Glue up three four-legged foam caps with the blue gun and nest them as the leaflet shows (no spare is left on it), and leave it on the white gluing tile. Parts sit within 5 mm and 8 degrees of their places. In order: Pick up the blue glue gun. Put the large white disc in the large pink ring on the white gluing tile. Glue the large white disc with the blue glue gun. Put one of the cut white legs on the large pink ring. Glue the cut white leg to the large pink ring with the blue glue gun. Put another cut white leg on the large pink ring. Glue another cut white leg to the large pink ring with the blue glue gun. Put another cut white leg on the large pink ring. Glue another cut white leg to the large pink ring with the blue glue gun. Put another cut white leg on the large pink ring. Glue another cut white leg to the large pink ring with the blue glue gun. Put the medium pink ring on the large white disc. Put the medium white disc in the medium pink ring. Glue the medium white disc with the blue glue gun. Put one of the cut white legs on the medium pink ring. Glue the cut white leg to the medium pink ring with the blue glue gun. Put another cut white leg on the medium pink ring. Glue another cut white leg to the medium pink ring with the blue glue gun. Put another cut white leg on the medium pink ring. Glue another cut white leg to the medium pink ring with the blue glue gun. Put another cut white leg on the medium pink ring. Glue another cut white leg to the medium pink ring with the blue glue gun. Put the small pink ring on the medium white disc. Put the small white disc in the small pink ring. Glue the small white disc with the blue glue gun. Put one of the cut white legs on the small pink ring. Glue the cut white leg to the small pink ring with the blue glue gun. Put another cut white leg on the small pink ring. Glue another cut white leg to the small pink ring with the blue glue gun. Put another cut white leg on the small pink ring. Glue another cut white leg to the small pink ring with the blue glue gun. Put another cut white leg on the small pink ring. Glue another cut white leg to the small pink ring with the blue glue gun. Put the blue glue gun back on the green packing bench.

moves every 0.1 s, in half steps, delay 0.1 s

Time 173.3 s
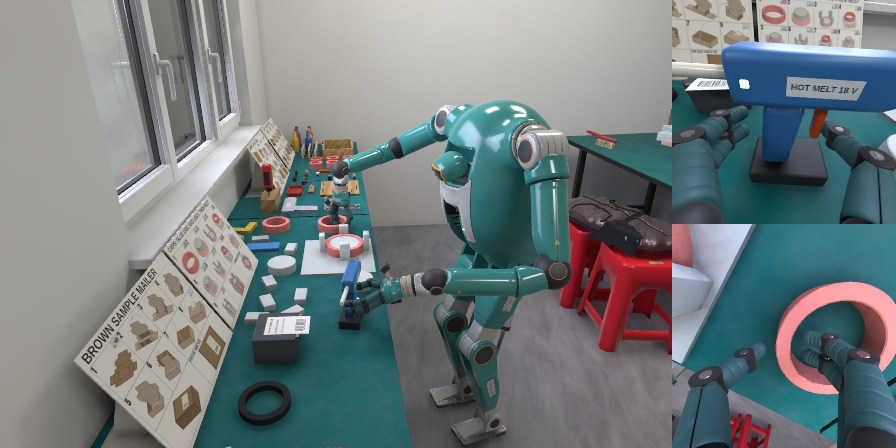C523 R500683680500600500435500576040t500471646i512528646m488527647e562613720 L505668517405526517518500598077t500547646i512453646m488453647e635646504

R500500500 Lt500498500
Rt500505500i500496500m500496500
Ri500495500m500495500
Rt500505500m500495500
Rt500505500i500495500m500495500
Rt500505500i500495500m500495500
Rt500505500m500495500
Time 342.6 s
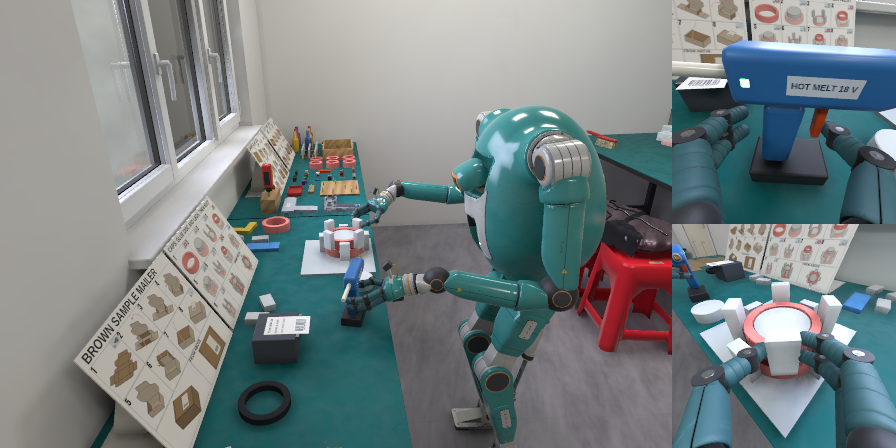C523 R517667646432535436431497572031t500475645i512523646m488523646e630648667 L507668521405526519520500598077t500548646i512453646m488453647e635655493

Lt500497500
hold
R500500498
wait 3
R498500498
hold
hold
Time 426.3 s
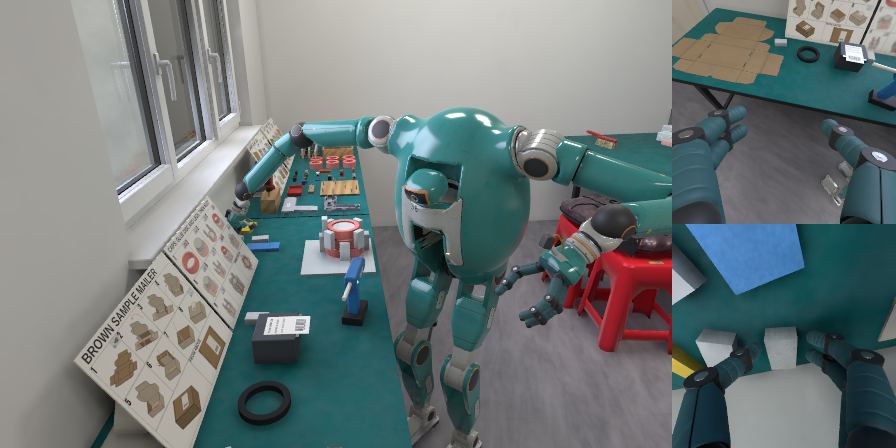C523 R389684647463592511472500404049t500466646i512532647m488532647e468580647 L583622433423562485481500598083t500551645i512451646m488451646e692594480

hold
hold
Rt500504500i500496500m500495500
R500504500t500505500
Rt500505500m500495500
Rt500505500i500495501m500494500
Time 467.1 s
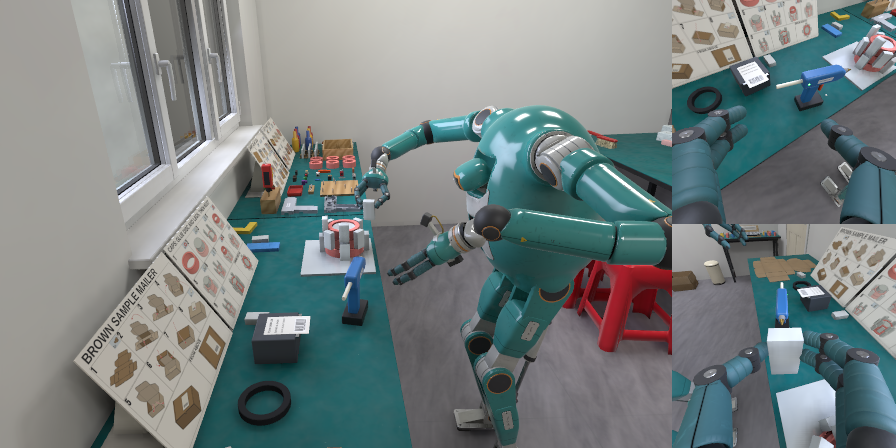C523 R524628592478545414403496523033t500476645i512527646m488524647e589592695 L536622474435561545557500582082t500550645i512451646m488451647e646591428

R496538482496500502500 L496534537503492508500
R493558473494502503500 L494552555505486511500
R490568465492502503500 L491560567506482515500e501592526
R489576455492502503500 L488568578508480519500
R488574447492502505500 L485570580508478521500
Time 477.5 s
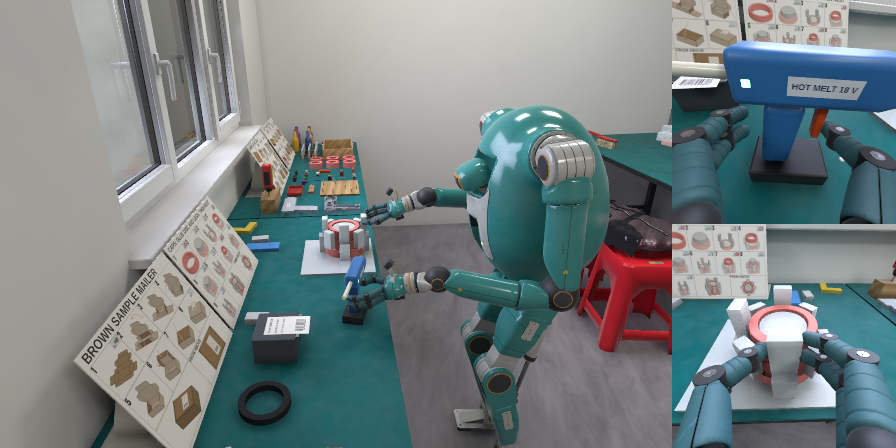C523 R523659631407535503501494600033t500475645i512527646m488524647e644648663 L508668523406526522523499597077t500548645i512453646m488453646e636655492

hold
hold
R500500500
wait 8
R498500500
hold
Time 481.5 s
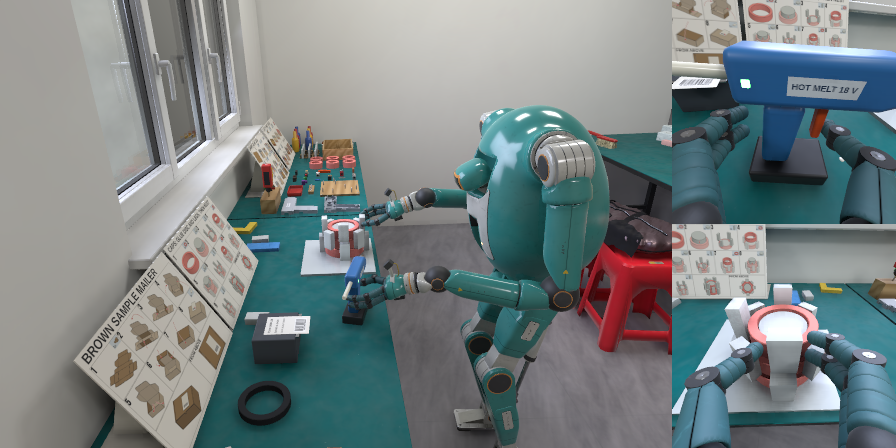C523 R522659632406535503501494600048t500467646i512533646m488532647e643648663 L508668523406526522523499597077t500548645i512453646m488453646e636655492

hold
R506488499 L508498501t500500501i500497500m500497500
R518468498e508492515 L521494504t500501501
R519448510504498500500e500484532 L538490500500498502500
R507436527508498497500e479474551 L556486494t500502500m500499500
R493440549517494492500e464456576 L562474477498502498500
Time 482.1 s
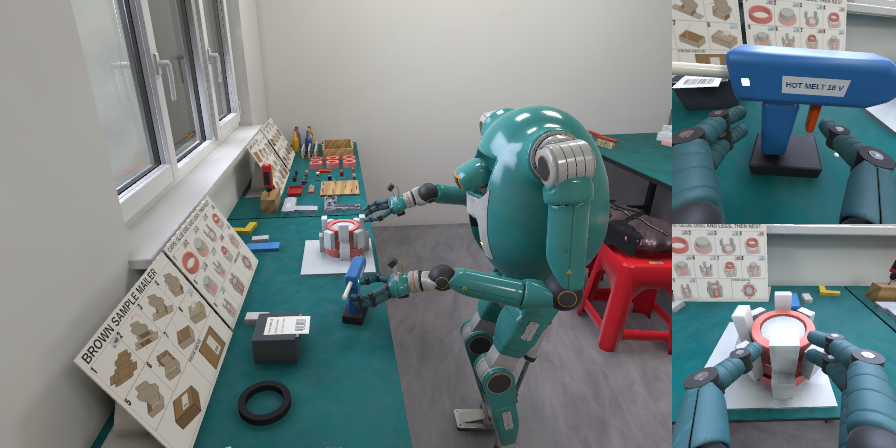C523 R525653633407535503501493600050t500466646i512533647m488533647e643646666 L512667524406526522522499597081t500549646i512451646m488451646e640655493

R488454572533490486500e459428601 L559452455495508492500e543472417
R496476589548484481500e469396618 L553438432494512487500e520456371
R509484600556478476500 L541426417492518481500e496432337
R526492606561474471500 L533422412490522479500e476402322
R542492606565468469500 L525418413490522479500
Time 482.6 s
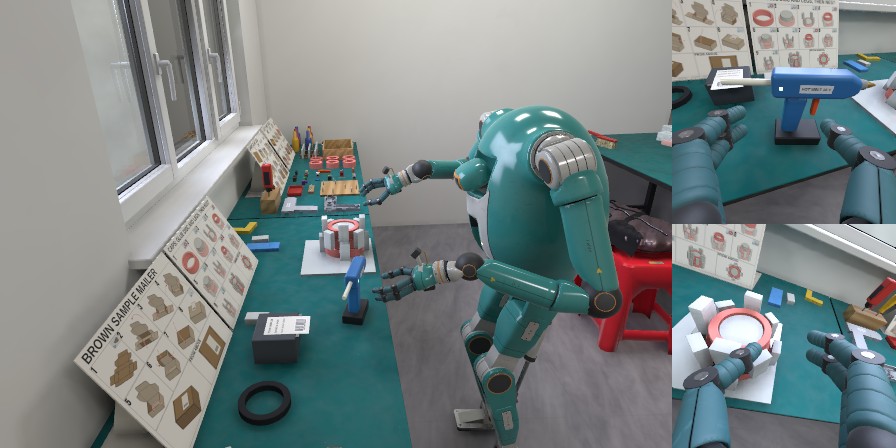C523 R524643653412547506486462591050t500466646i512533647m488533647e636623693 L527654510411535527530502595082t500550646i512451646m488451646e649646469

R554500605565464465500 L522424411491522477500e480362359
R558498602565460465500e522310538 L520418409491522477500e487346383
R555504601562458463500e526354513 L519422413492522479500e495336404
R547510597558456463500e526400499 L516432424492520481500e499356436
R540508602556452464500e519422494 L511438436494518485500e500400466
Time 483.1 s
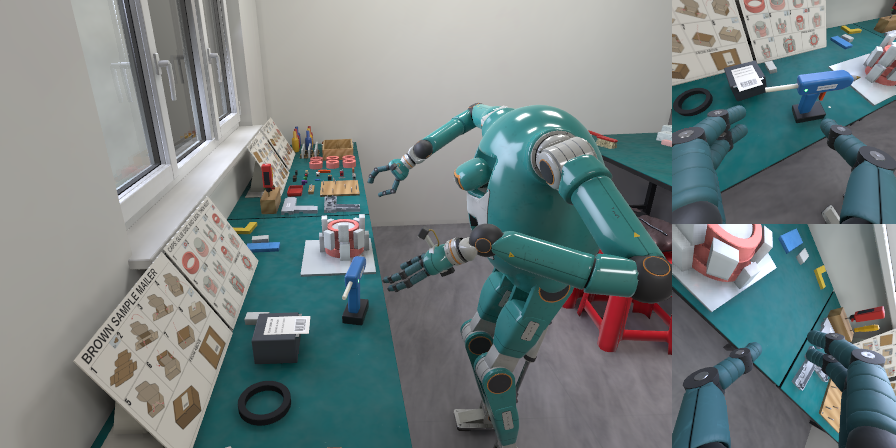C523 R537642678425565511448431551050t500466646i512533647m488533647e642576708 L533635489425553539547502588082t500550646i512451646m488451646e645608433

R534510605550450464500e505426491 L507454455499512490500e503452488
R529512601546450465500e491432491 L507468469500506496500e506478497
R525512596542452465500e483450492 L504484483e504492502
R522512592537454468500e483474496
R522514592535454468500e488494499
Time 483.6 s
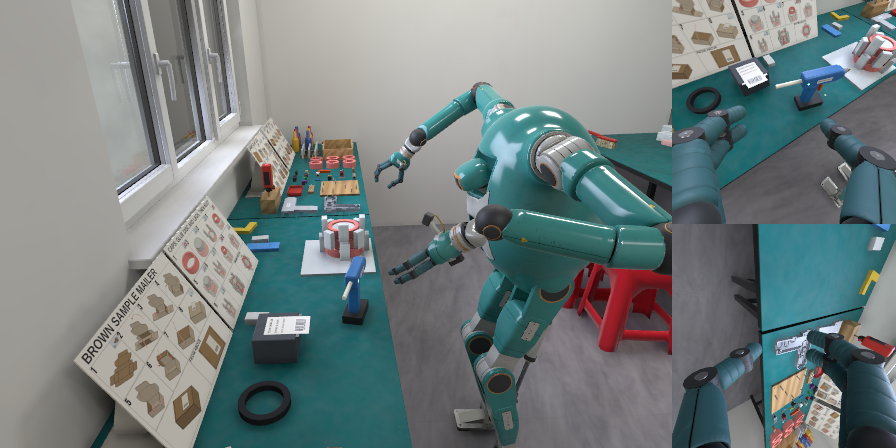C523 R548646708445582516416448483050t500466646i512533647m488533647e642558706 L536622475435561545557501582082t500550646i512451646m488451646e646593428

R522516594533452468500e490510503
R524518592530452466500e482514504
R522518586527454469500e476508503
R521522578521458472500e468504502
R517520566515466476500e464498500
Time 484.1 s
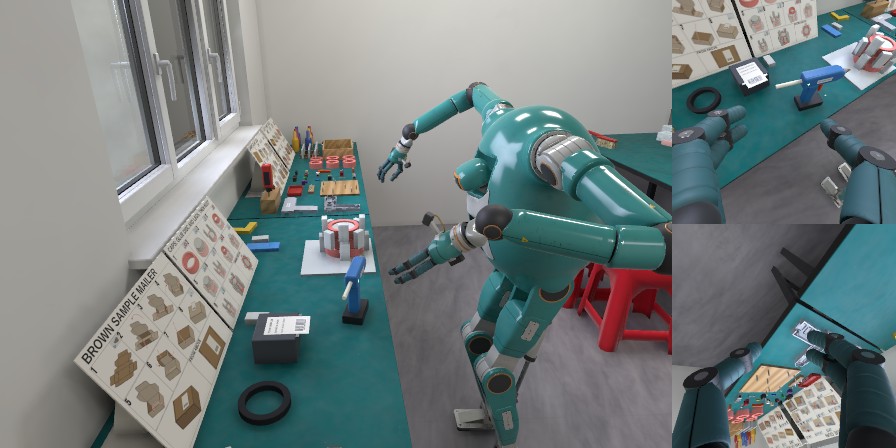C523 R553649730462590520422480441050t500466646i512533647m488533647e638559707 L536622475435561545557501582082t500550646i512451646m488451646e646594428

R515518559512474483500e466498500
R512520551509482489500e482516504
R511524543505490493500e499538508 L500500500
R507520525
R503512510
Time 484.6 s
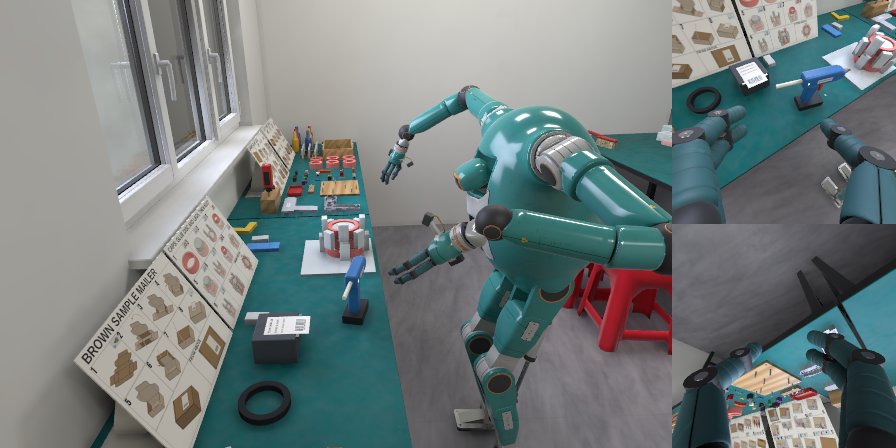C523 R558656747472594521438499421050t500466646i512533647m488533647e632563707 L536622475435561545557500582082t500550646i512451646m488451646e646593428

hold
R500500500502500500500
hold
hold
B501499503
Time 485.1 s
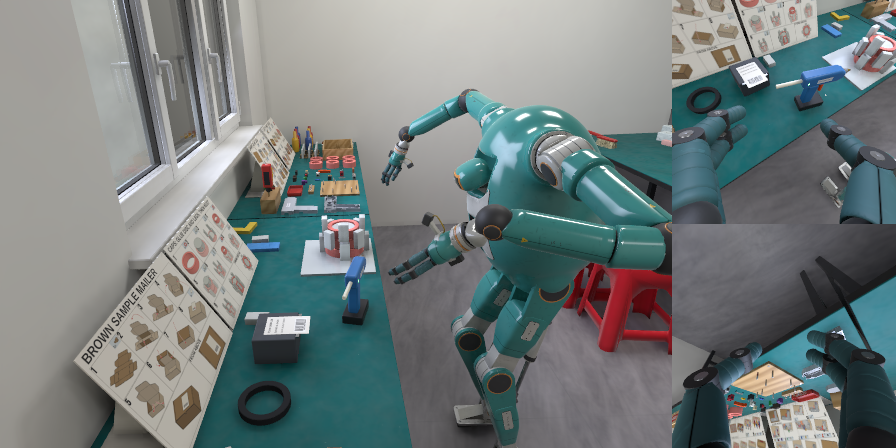C523 R558657749473594522438500421050t500466646i512533647m488533647e633565708 L536622475435561545557501582082t500550646i512451646m488451646e646593428

B502498512
B504497523
B506495535
B508493545
B510492554
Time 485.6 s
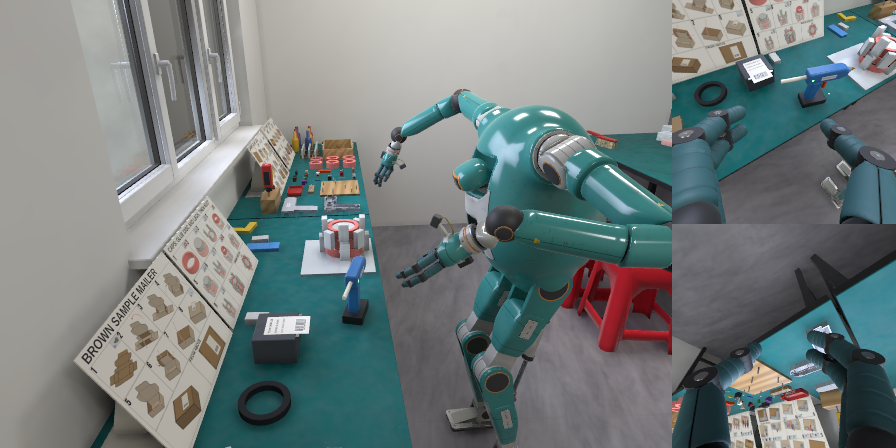C523 R549657746472594520442500418050t500466646i512533647m488533647e622565709 L540622472433561542553501585082t500550646i512451646m488451646e653593430

B511491562
B512490570
B513489574
B514489577
B514489579
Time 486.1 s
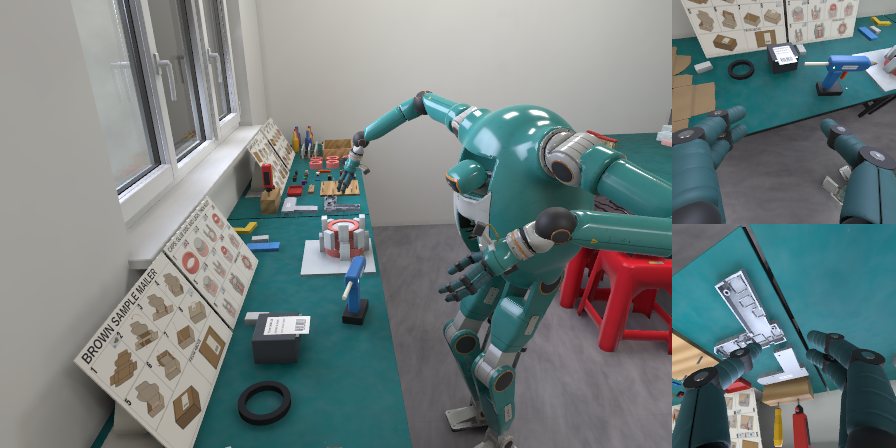C523 R500657723467594513465500406050t500466646i512533647m488533647e583565706 L560622456424561523530500595082t500550646i512451646m488451646e679593443

B514489579
B514489577
B513490573
B512490568
B511491560
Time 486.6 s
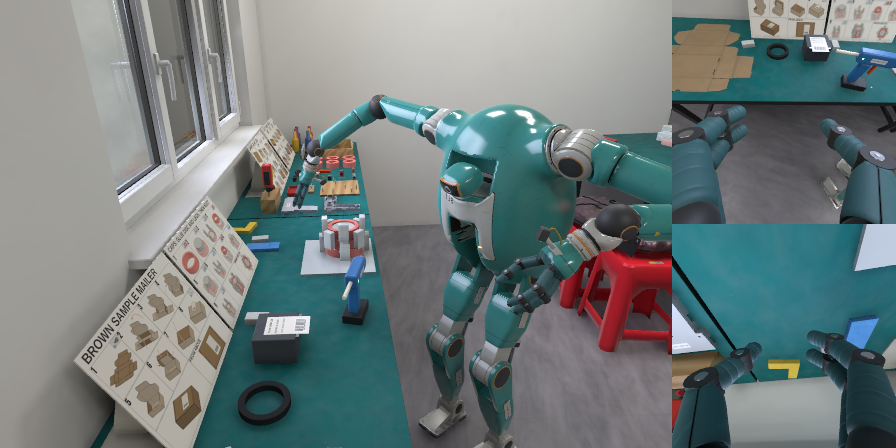C523 R453658683465594503493500400050t500466646i512533647m488533647e537565691 L587622444421561501501500600082t500550646i512451646m488451646e704593466

B509492552
B507494542
B505496532
B504497521
hold
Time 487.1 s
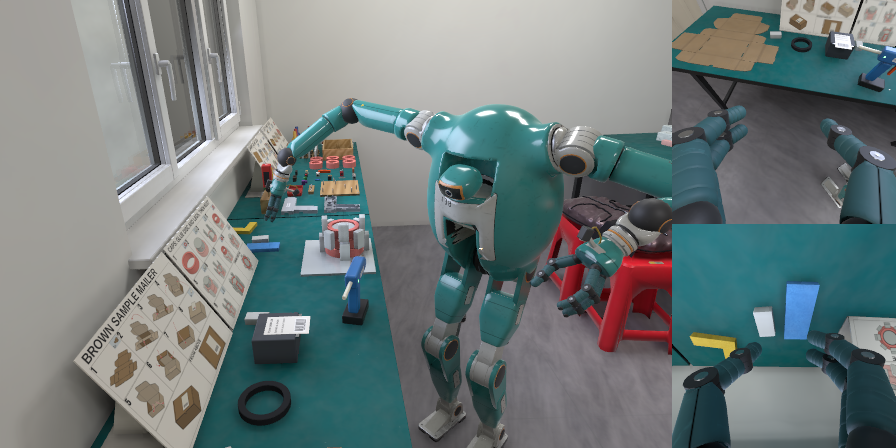C523 R430658652465594497511500401050t500466646i512533647m488533647e512565675 L605622441422561487483501599082t500550646i512451646m488451646e717593484

hold
hold
hold
hold
hold
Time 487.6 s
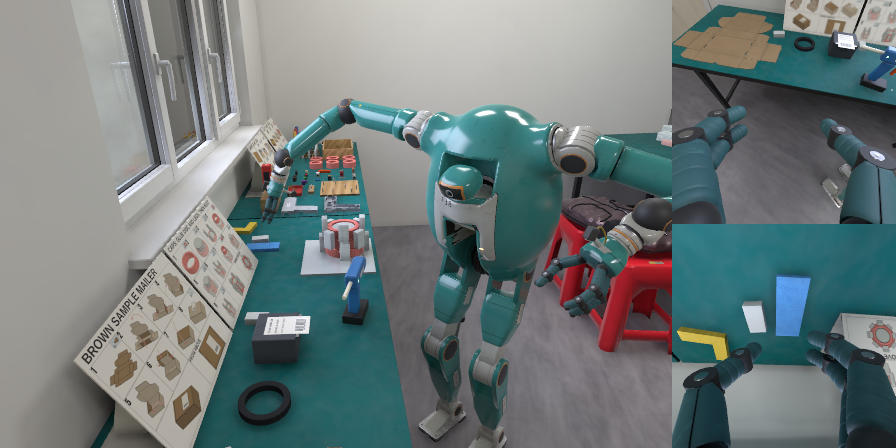C523 R429657649465594496512500401050t500466646i512533647m488533647e510565673 L607622441422561485482500598082t500550646i512451646m488451646e718593485

R492506517
R485514534
R481526549
R479534555
R480542551
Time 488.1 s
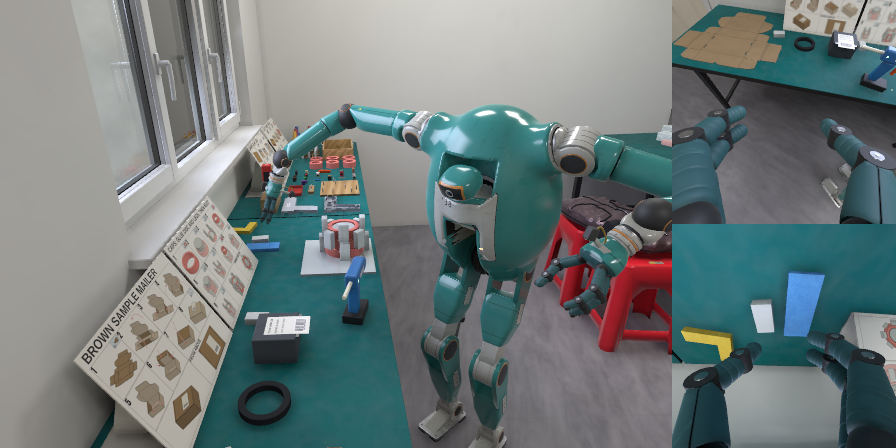C523 R426660655466594496512500401050t500466646i512533647m488533647e511571675 L607622441422561485482500598082t500550646i512451646m488451646e718593485

R484546539501502498500
R490542522
R495532509
R499518504
hold
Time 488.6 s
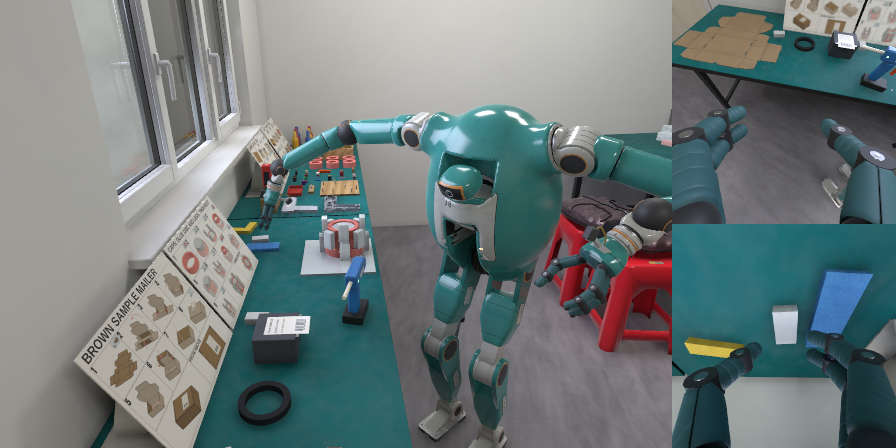C523 R423671664467594496512500401050t500466646i512533647m488533647e510585673 L607622441422561485482500598082t500550646i512451646m488451646e718593485

R500500500
hold
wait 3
R502500501
hold
hold
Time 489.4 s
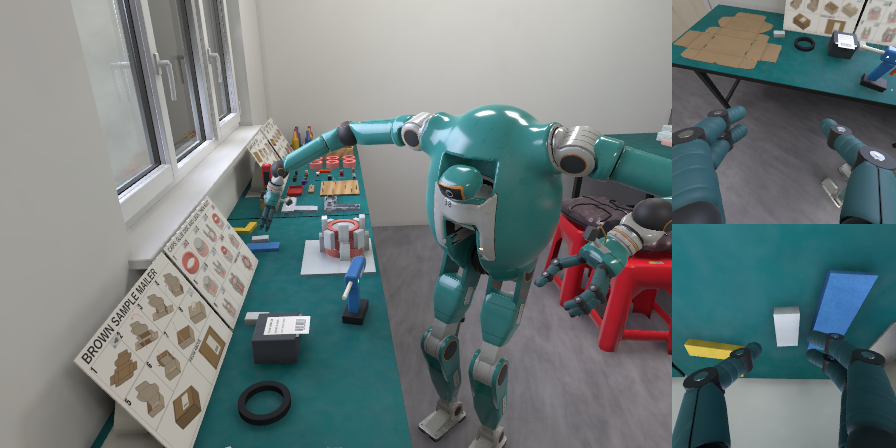C523 R423672664466594496512500401050t500466646i512533647m488533647e510586673 L607622441422561485482500598082t500550646i512451646m488451646e718593485

hold
R503484500
R504474498499502502500
R503492500
R502518501
R500520500
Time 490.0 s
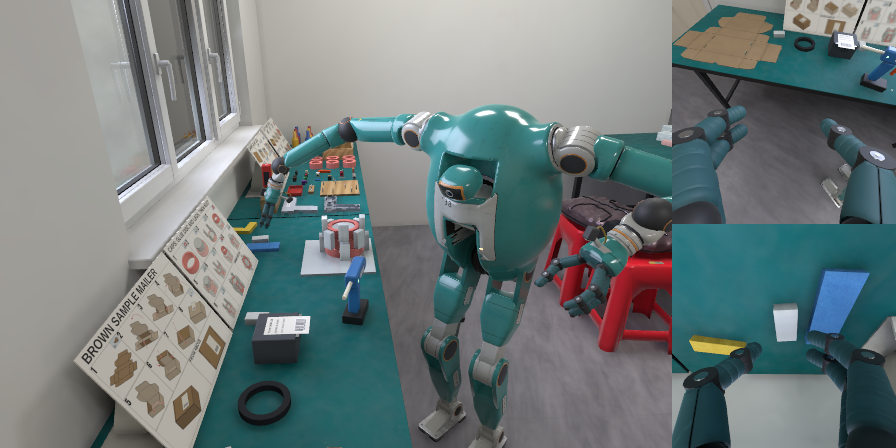C523 R423669664466594496511500401050t500466646i512533647m488533647e511583675 L607622441422561485482501598082t500550646i512451646m488451646e718593485

hold
hold
hold
R502488501
R502480501
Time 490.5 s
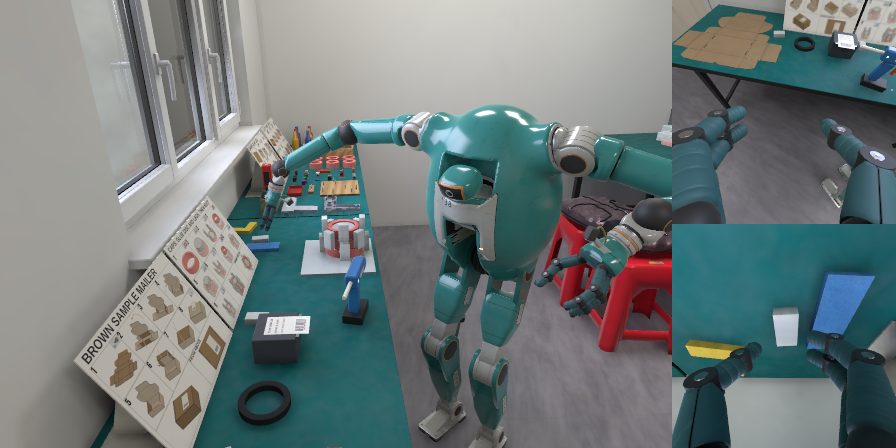C523 R423672664466594496511500401050t500466646i512533647m488533647e511585674 L607622441422561485482500598082t500550646i512451646m488451646e718593485

R500496500
R499518502
R499518502
R500506500
hold
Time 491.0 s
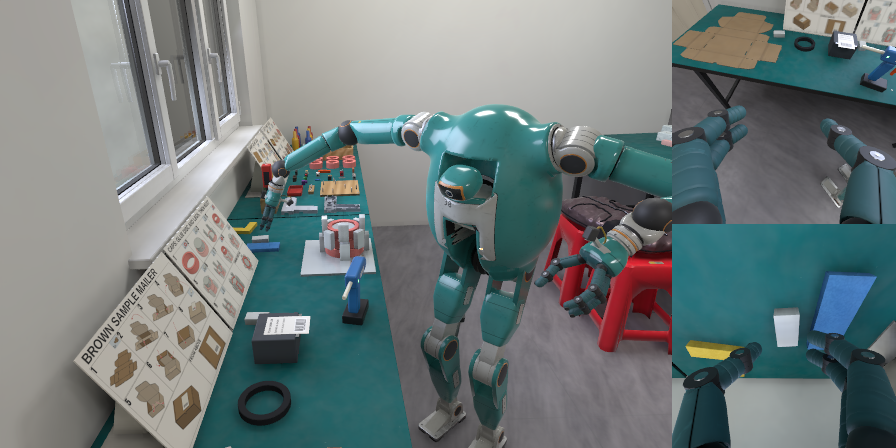C523 R423672664466594496511500401050t500466646i512533647m488533647e511585674 L607622441422561485482501598082t500550646i512451646m488451646e718593485

hold
R500486500501500498500
R500476500
R500492500
R500516500
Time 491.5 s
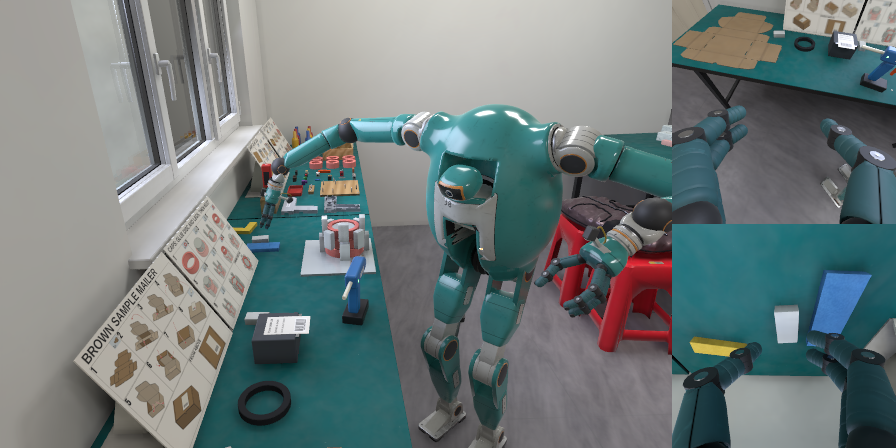C523 R424669664466594497511500401050t500466646i512533647m488533647e511583674 L607622441422561485482501598082t500550646i512451646m488451646e718593485

R500520500
hold
hold
hold
R499514502
R497530500
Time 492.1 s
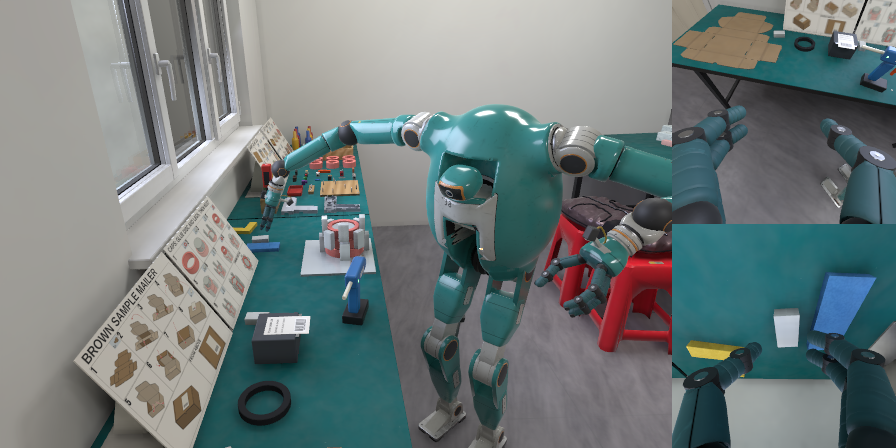C523 R424672664466594497511500401050t500466646i512533647m488533647e511585674 L607622441422561485482500598082t500550646i512451646m488451646e718593485

R496538499
R493536499
R494534501500502500500
R496534499
R496532499
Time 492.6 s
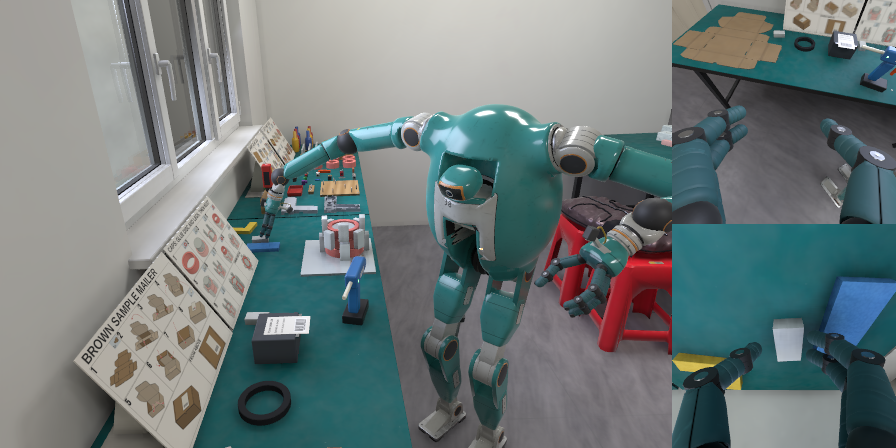C523 R422681664467594497510500401050t500466646i512533647m488533647e510594671 L607622441422561485482500598082t500550646i512451646m488451646e718593485

R494528501
R497516500
hold
Rt500505500i500495500m500495500
R502506501500500500500
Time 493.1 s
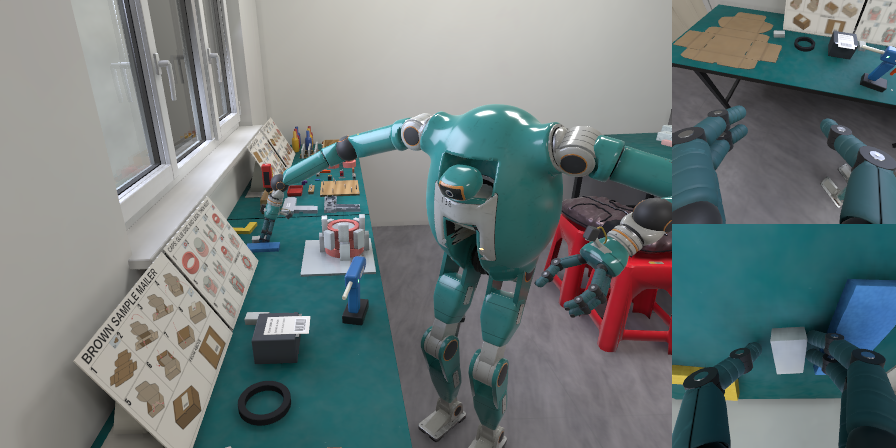C523 R422686664466594496510500401049t500466646i512533646m488533647e509599668 L607622441422561485482500598082t500550646i512451646m488451646e718593485

Rt500505500m500495500
Rt500505500m500494500
Rt500505500i500495500m500494500
Rt500505500m500494500
Rt500502500m500498500
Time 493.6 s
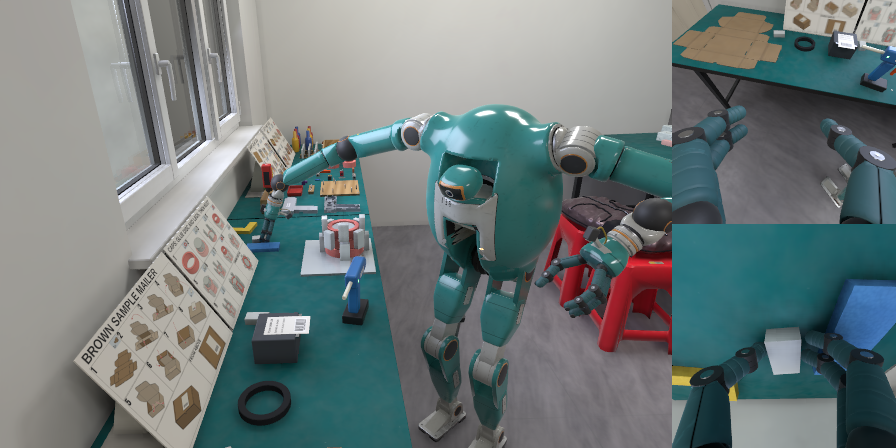C523 R422686664466594496510499401038t500473646i512531646m488525647e509599668 L607622441422561485482500598082t500550646i512451646m488451646e718593485

Rt500500499m500499499
hold
Rt500505499i500498500m500496499
Rt500509498i500495499m500493498
Rt500511497i500493499m500491498
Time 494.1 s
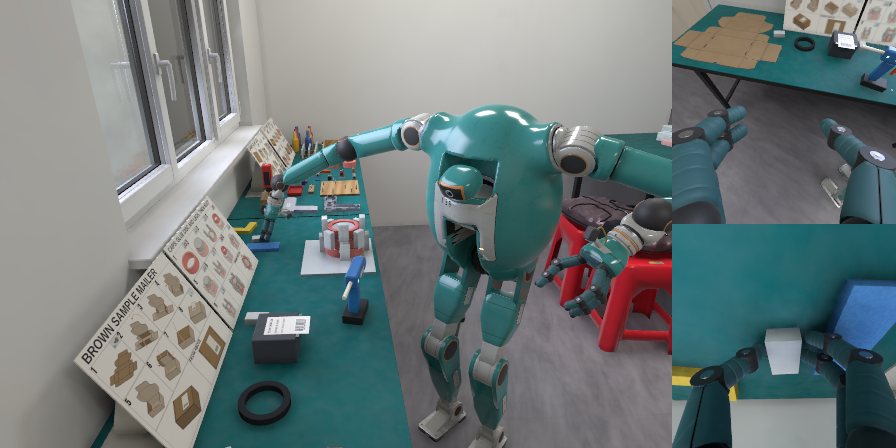C523 R422686664466594496510499401037t500474645i512531646m488525647e509599668 L607622441422561485482500598082t500550646i512451646m488451646e718593485

Rt500509498i500492499m500490498
hold
Rm500489497
Rm500488497
Rm500487497
R501492506
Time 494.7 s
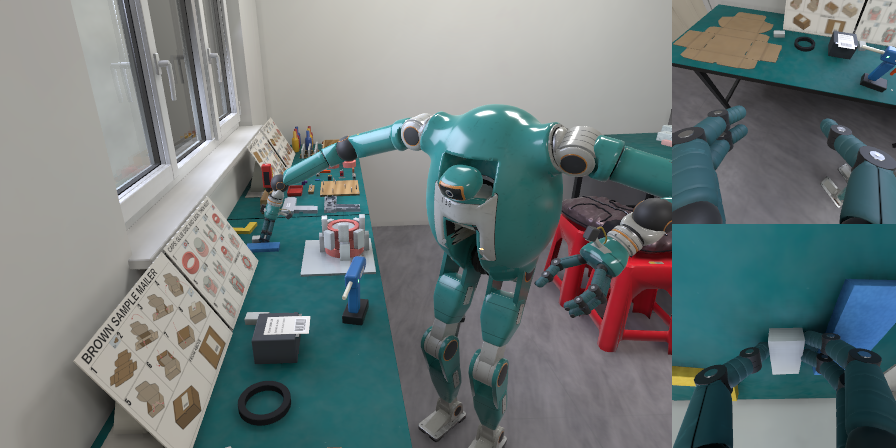C523 R422686664466594496510499401033t500478645i512529646m488526647e509599668 L607622441422561485482500598082t500550646i512451646m488451646e718593485

R501470506
R508448491499502502500t500507498i500498500m500489497e504444527
R523438465492506501500t500506498i500501500m500491498
R540442440484514497500i500500499
R551454420474520494500t500507498i500499500
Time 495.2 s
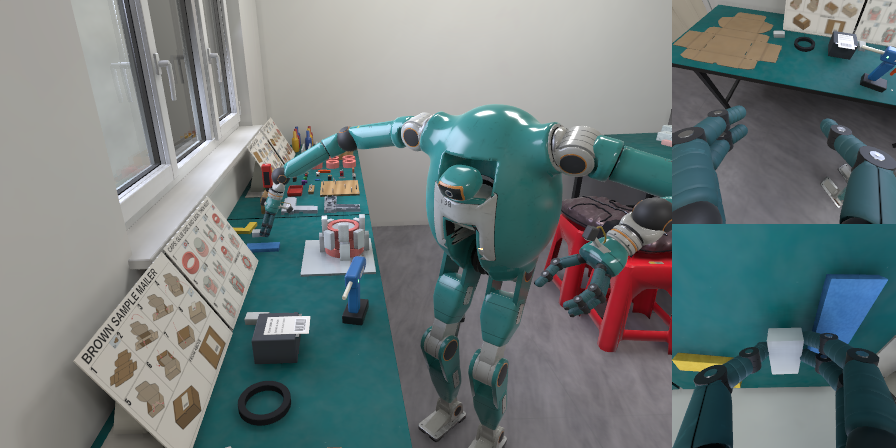C523 R424677661465594495508497400032t500477645i512527646m488525647e510589673 L607622441422561485482501598082t500550646i512451646m488451646e718593485

R557462407468524492500t500508498i500497500m500490497
R559466404466526491500t500509498i500497500m500489497e508438509
R559468404466526491500t500509497
R561470405468524489500
R559476411470522489500
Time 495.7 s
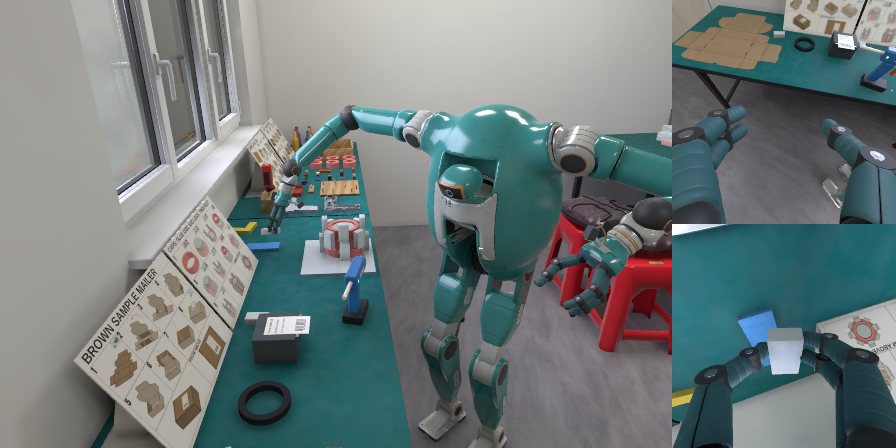C523 R438666637468592478485472405032t500477645i512527646m488525647e513570677 L607621441422561485482501598082t500550646i512451646m488451646e718593485

R551478420473520489500
R541482436479514491500
R529488454487508494500
R518492471t500505499i500499500m500491498
R508496486
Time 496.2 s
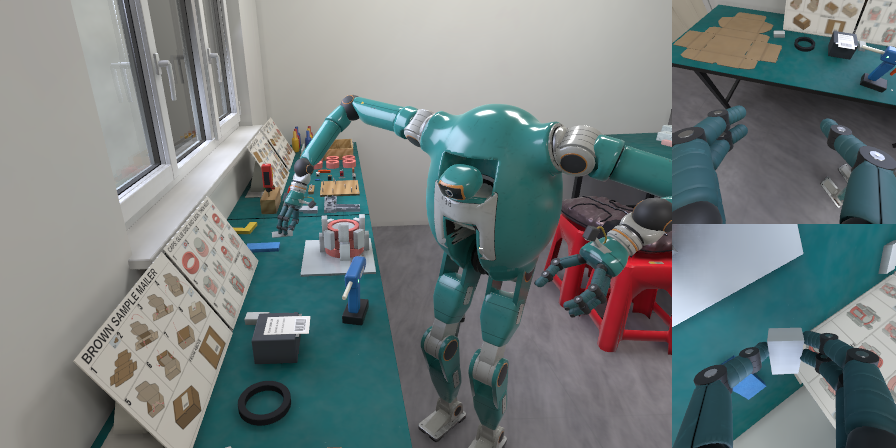C523 R451661618470588464468455416032t500477645i512527646m488525647e513562676 L607622441422561485482501598082t500550646i512451646m488451646e718593485

hold
Rt500506498
hold
B499500496
B495500486
